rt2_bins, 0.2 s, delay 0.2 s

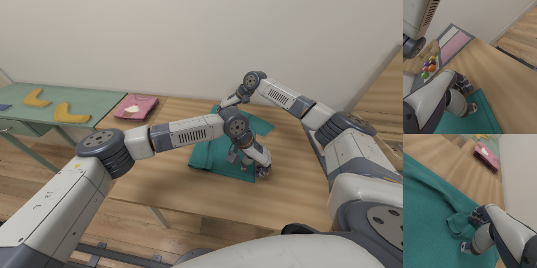R 612 -324 28, -9 -11 -99, 62 77 -14, 55, tips 15 12 125, 21 82 125, 4 82 125, -13 82 122, -28 84 109. L 316 -275 35, 1 1 -100, 55 83 1, 30, tips 15 -24 124, 21 -69 125, 4 -70 125, -13 -70 121, -28 -72 110. Base. Head -18 46. Camera 127 -25 493, 66 -22 -72, -31 -95 0

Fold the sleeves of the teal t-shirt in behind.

0 126 122 129 128 128 128 108 128 128 128 128 128 128 128 128 128 128 128 128 128 128 128 128 128 128 128 128 128 175 128 128 128 128 128 128 128 128 128 128 128 128 128 128 128 128 128 128 128 128
